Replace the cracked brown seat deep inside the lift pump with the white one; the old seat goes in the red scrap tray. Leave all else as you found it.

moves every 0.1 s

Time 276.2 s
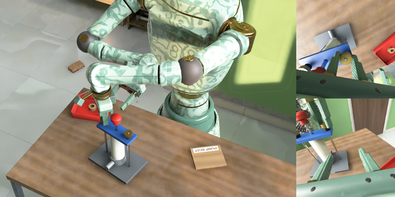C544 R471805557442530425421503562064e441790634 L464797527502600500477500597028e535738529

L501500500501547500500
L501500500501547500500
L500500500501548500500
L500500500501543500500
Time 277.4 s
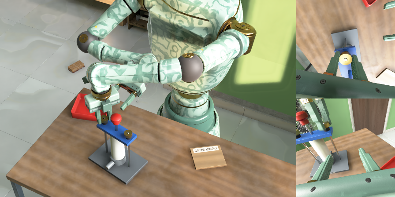C544 R471805557442530425421503562064e440790634 L464797527501600500590499544028e535736530

L500500500500500500500
hold
hold
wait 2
L500500500500500500500
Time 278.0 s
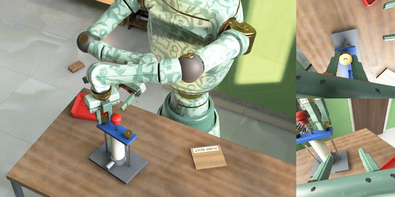C544 R471805557442530425421503562064e440790634 L464797527501600501589499545028e535736530

L500500500500507500500
L500500500500513500500
L500500500500510500500
hold
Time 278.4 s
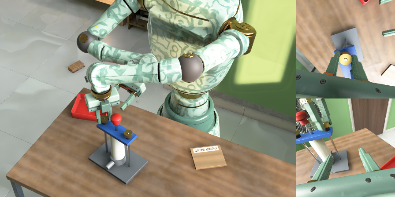C544 R471805557442530425421503562064e440790634 L464797527501600500594499535028e535736530

hold
L500500500500501500540
L500500500500501500540
L500500500500501500533
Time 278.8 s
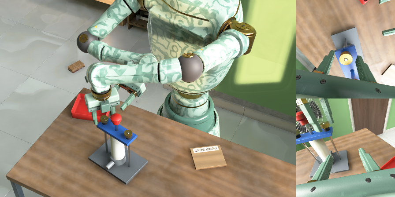C544 R471805557442530425421503562064e440790634 L464797527501600500594499535067e535736530

hold
L501496501
L501484501
L502471501
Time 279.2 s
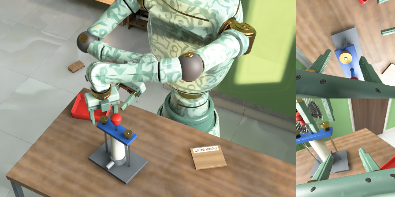C544 R471805557442530425421503562064e440790634 L464795527501600500594499534070e536734530

L509464501
L518464500
L528467497
L536471494
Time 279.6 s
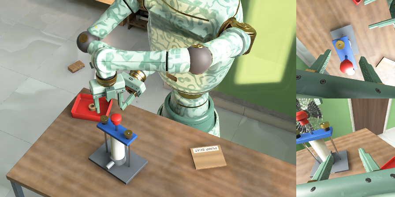C544 R471805557442530425421503562064e440790634 L471780527501600500594499534070e543724527

L541477490
L544483486
L544490483500500499500
L544494481
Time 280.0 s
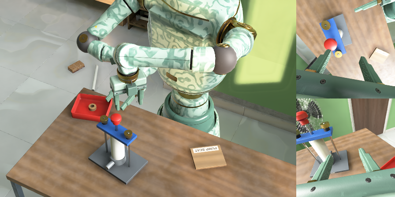C544 R471805557442530425421503562064e440790634 L489772521500600500594500534070e561719520

L544496479
L543497478
L541498479
L539498481
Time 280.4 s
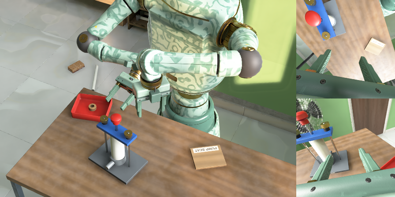C544 R471805557442530425421503562064e440790634 L507771512501600500594499534070e579718515

L531499486
L520499491
L510499496
hold
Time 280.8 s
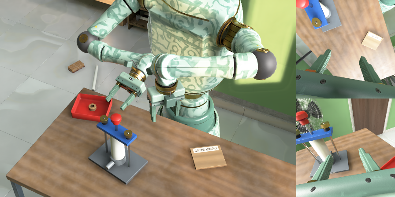C544 R471805557442530425421503562064e440790634 L517771507501600500594499534070e588719515

hold
hold
hold
hold
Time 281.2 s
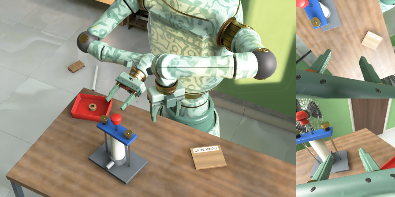C544 R471805557442530425421503562064e440790634 L517771507501600500594499534070e588719515

hold
hold
hold
hold
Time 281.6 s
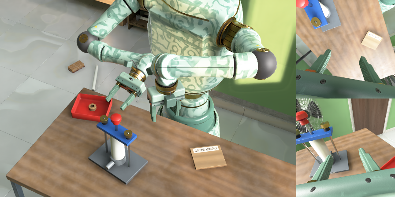C544 R471805557442530425421503562064e440790634 L517771507501600500594499534070e588719515

done
